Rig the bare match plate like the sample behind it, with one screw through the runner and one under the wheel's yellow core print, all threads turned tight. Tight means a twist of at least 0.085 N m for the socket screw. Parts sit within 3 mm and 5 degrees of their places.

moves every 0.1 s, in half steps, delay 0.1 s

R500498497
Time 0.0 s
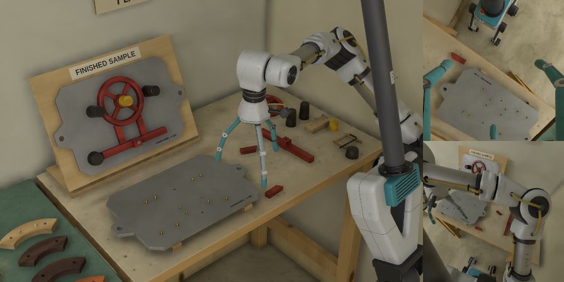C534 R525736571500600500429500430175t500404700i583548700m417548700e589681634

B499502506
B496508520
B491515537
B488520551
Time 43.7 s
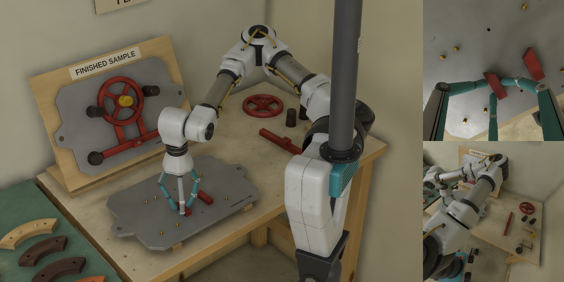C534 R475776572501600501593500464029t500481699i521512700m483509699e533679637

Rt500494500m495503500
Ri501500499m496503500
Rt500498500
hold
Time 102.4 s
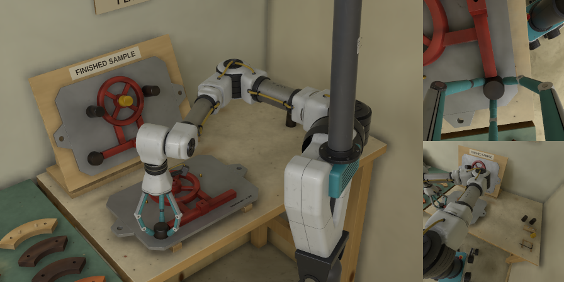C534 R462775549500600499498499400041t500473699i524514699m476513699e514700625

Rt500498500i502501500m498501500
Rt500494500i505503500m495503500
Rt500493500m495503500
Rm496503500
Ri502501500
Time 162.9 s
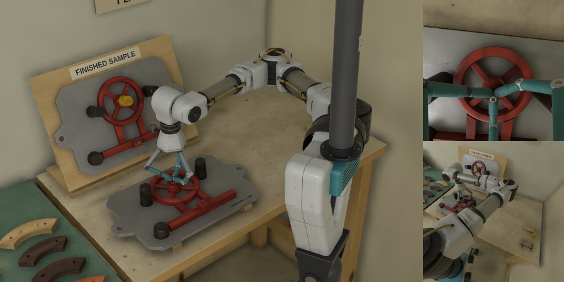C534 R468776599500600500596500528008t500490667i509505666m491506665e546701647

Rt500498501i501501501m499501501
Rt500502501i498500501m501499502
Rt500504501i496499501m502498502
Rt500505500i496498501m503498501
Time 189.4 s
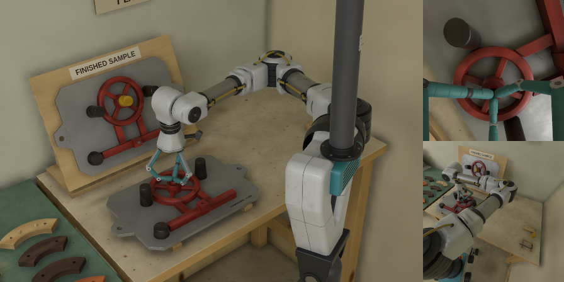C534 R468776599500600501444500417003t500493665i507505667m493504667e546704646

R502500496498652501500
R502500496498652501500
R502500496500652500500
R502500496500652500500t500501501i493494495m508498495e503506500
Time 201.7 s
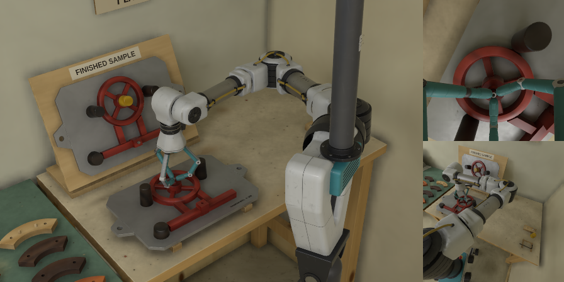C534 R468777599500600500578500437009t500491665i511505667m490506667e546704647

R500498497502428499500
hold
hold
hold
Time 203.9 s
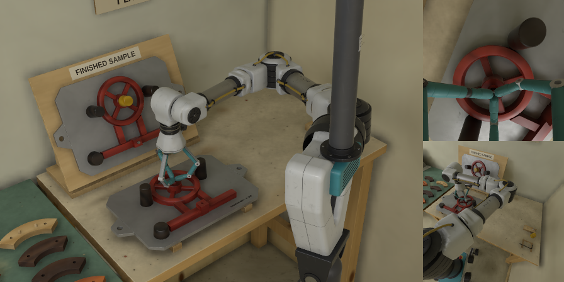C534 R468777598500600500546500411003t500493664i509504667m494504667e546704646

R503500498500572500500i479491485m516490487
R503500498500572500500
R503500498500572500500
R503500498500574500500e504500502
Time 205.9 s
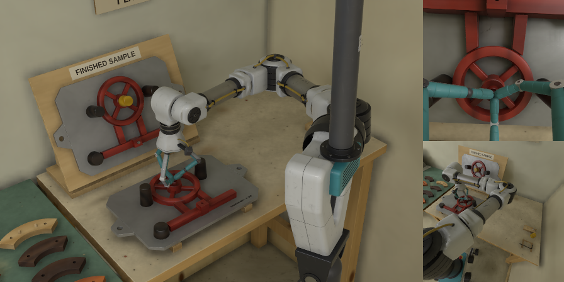C534 R468777599500600501400500490002t500493665i506505666m494505667e546707646

R504500495500572500500
R504500495500572500500
R504500495500572500500i480493486m518488485
R504500495501572502500
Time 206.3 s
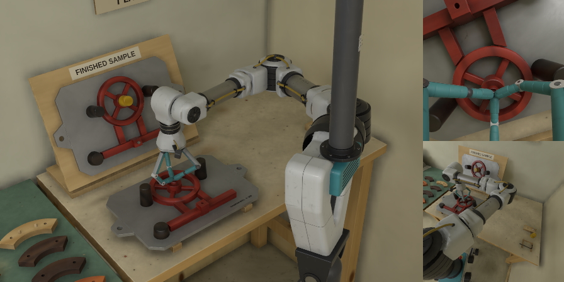C534 R468776599500600500405500530002t500493665i506505666m494505667e546707646

R504500495501572502500
R504500495500572500500e504502502
R503500493500572500500
R503500493500572500500
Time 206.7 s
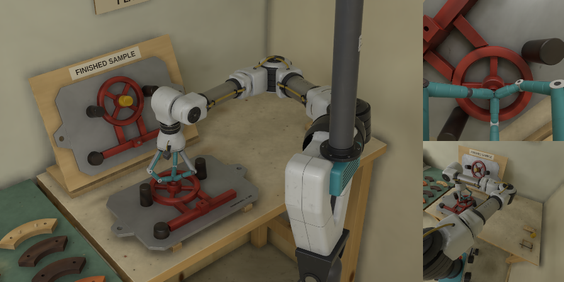C534 R468776599500600500424500564003t500493665i507505666m494506667e546707646

R503502493500564500500
R503502493500550500500
R503502493500536500500t500506498i479494486m517486484
R503502493500528500500
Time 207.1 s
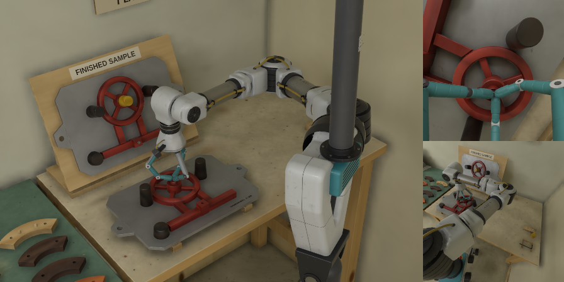C534 R468776599500600500451500587004t500493665i507505666m495507667e546708646

R503502493500526500500
R503502493501524502500i479495486m516484483
R503502493501534502500
R503502493500546500500
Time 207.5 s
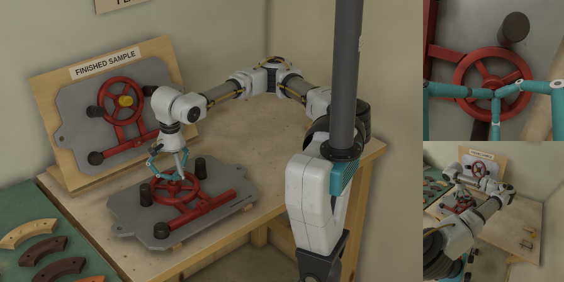C534 R468776599500600500462500593003t500493665i507505666m495508667e546708646

R503502493500560500500e503502500
R503502493500568500500
R503502493500570500500
R503502493500572500500i481495487m513482485
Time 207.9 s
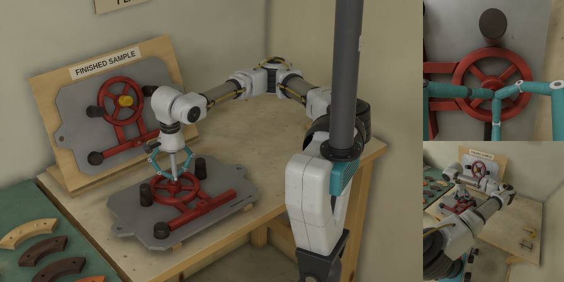C534 R468776599500600500494500600003t500493665i505506665m496508665e546709646

R503502493500558500500t500507498i485489490
Rt500508497i484488490m514482485
hold
Rt500509497i483490489m513482485
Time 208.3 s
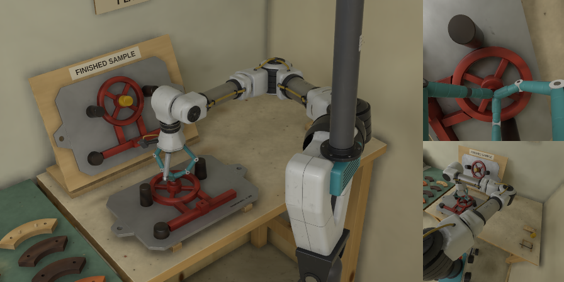C534 R468776599500600500523500597002t500492665i506504665m498507666e547709646

hold
Ri482491489m512481485
Ri483492489m513483486
R502502489t500504499i491496496m506492494
R502498489t500499500i499500500m501500500
R502498489502472499500i501500500m499500500
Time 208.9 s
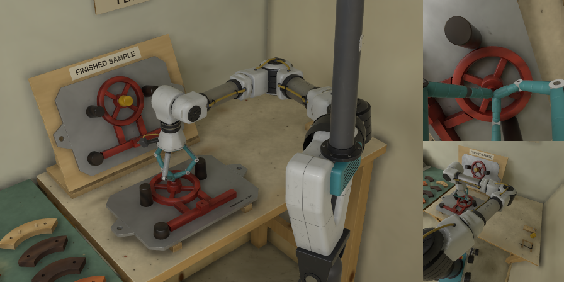C534 R468776599500600500524500597003t500492665i506504666m498507666e547709646

R502498489503432500500t500497500i501501500m498501500
R501496492503396500500t500497500i501501500m497500500e501490502
R503496493500374500500t500499500
R501498494500366500500i501500500
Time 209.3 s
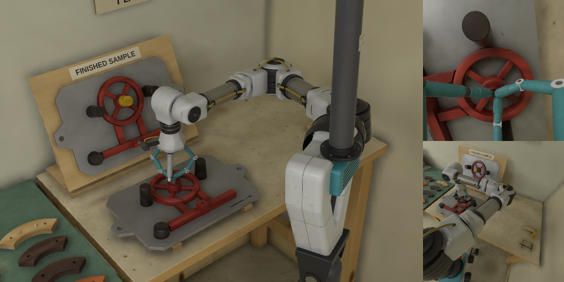C534 R468776599500600500489500599008t500489665i508505666m496510666e546708646

R502500496500364500500m499498499
R500502497502364499500m500498499e505492504
R500502497502362499500m501498499
R499502496502362499500
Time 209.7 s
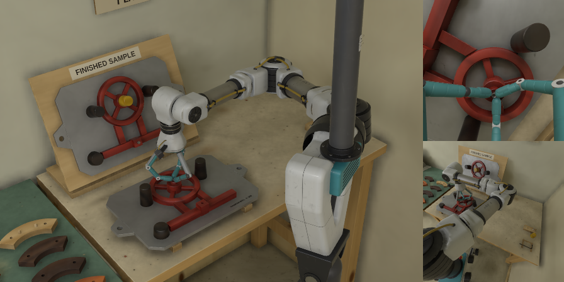C534 R468776599500600500418500558008t500490665i509505666m493509666e546707646

R499500496502362499500m502499499
R501500494500390500500m503499499
R502498496500430500500
hold
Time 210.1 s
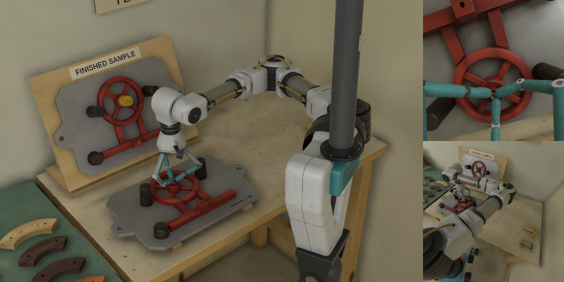C534 R468777598500600500400500502008t500490665i509505666m494509666e546707646

Rm503498499
R500498497m503498499
hold
Rt500498502i501500501m500496500
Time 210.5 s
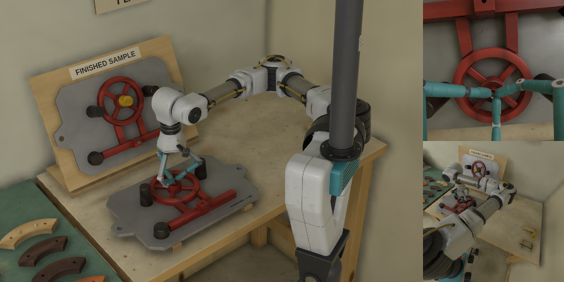C534 R468777598500600500400500493008t500489665i509505666m495509666e546707646

Rt500503502i497498501m497496501
R502498499
R503498500500508500500t500501500m497498501
R501500502500520500500t500498500i496498501
R500500500500532500500t500504497i496498497m504496497e504496502
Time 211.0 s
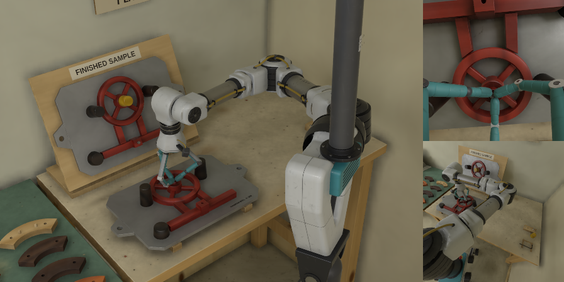C534 R468777598500600500400500497006t500490668i507504668m491507667e546707646

R500500500500540500500t500510494i490494493m510493494
R502498499500542500500t500515490i484491487m516490489
R502498499500544500500t500513492i482490487m518488487
R502500499500544500500t500512493
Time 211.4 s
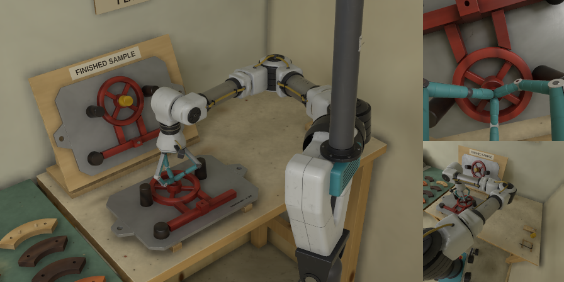C534 R468777598500600500401500515003t500493665i507503667m492507667e546707646

R502500499501544502500t500512494i481491487
R502500499501542502500
R502500499500542500500i480492487
R502500499500542500500
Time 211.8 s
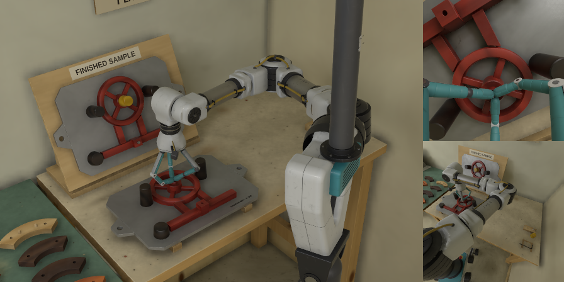C534 R468777599500600500409500541003t500494665i508502667m493508667e546707646

R502500499500544500500
R502500499500544500500t500511495i479494487m516486487
R502500499500544500500
R502500499500544500500
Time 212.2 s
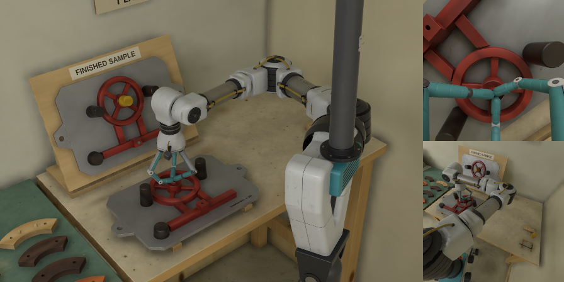C534 R468777599500600500419500559004t500494665i508501667m494508667e546708646

R502500499500544500500i478495487m515485487
R502500499500538500500e504498502
R503500498500528500500i477495486m515484486
R503502498500522500500
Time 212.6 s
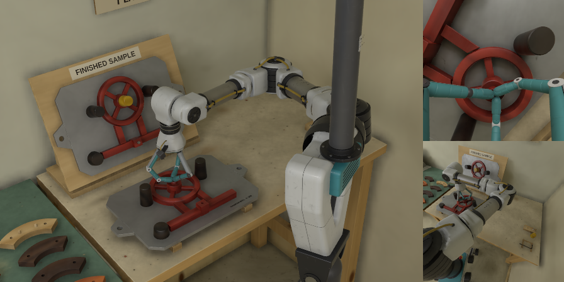C534 R468777599500600500435500576003t500494665i508502668m495509667e546708646

R503502498500518500500
R503502498500516500500t500510495i477497486m514483486
R503502498500514500500
R503500498500514500500
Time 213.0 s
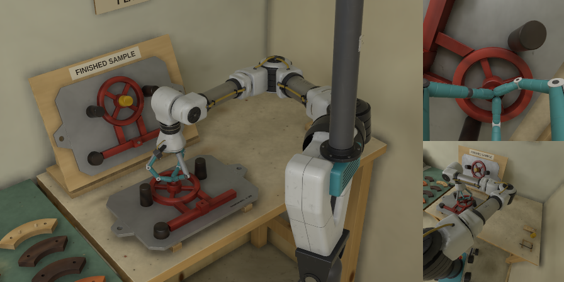C534 R468777599500600500442500582004t500494665i508502668m495509667e547708646

R503500498500514500500i476497485
R503502498500514500500
R503502498502514499500
R503502498502514499500
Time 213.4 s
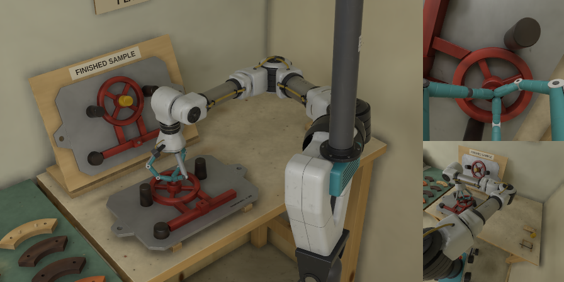C534 R468777599500600500449500586003t500494665i507504667m495509667e546708646

R503500498500514500500t500510496i478496486m514481486
R503500498500520500500
R503500498501530502500
R503502498501536502500
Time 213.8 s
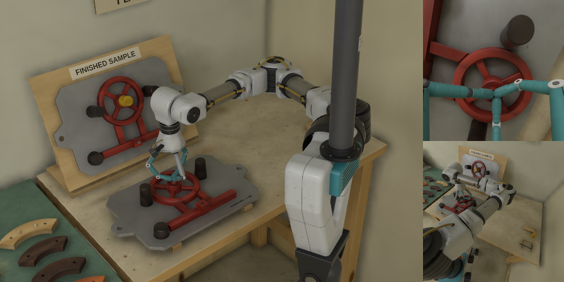C534 R468777599500600500459500591003t500493665i507504667m495509667e546708646

R503502498500540500500
R503502498500542500500i478497486m513480485
R505502496500544500500
R504502495500544500500i479493485m512480485
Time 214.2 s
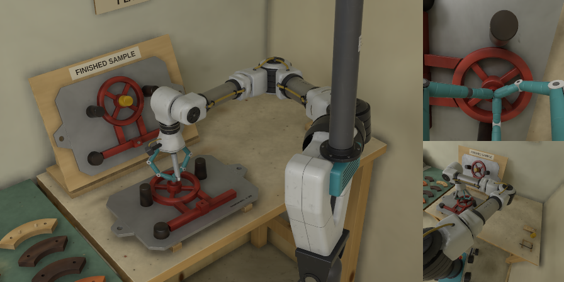C534 R468777599500600500481500598003t500493665i505506667m496509666e546709646

R505500496500544500500
R504500495501542502500e504500502
R504502495501542502500i481493487m511480485
R504502495501542502500
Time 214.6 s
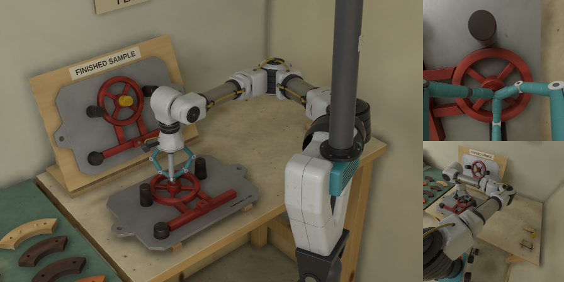C534 R468776599500600500501500600002t500493665i504506667m496508666e546709646

R504502495500542500500i485488488
R504502495500534500500t500511495i484487488
R504502495500522500500
Rt500512495i482490488m510480486
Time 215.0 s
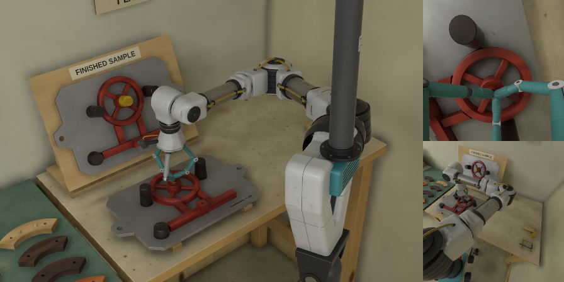C534 R468776599500600500523500597002t500492666i505504667m498507666e547709646

hold
hold
Ri481491487m509479486
Ri482491488m510481486
R503502490t500506498i491495495m505492494
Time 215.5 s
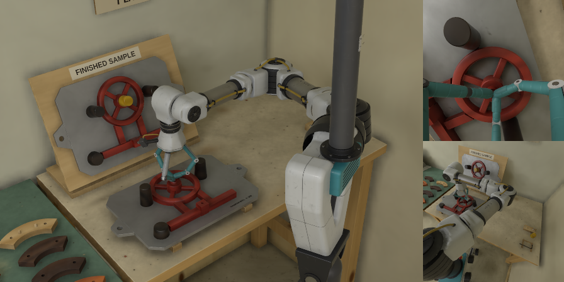C534 R468776599499600500526500597002t500492666i506504667m498507666e547710646

R503502490502498499500t500499500i499500500m500500501
R503502490502472499500i501500500m499500500
R503502490502432499500t500497500i501501500m498501500
R501500492502396499500t500497500i501501500m497500500e501490502
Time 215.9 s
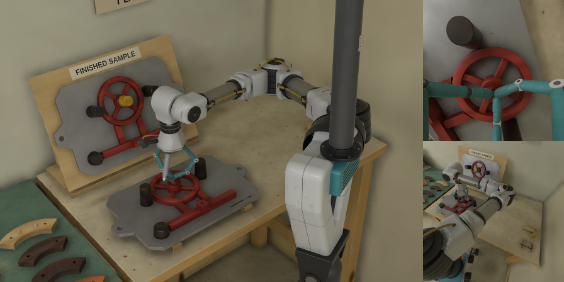C534 R468777599500600500513500599005t500491666i507505667m497509666e546710646

R503500493500374500500t500497500i501501500m497500500
R501498494500366500500t500499500i502500500m497500500
R501498494500362500500
R500498497501362502500
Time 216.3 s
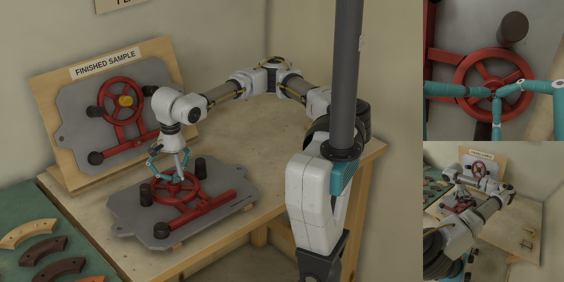C534 R468777598500600500438500579010t500489666i509506667m493510666e546708646

R500498497501362502500e504492502
R500498497502362499500m501500500
R500498497502362499500
R500500497502388499500
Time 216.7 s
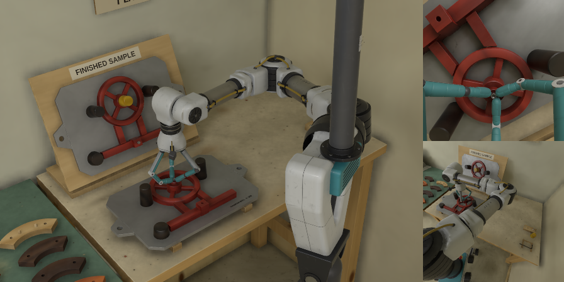C534 R468777598500600500401500515009t500489666i509506667m494510666e546707646

R500498497500430500500
R502498499500466500500
hold
hold
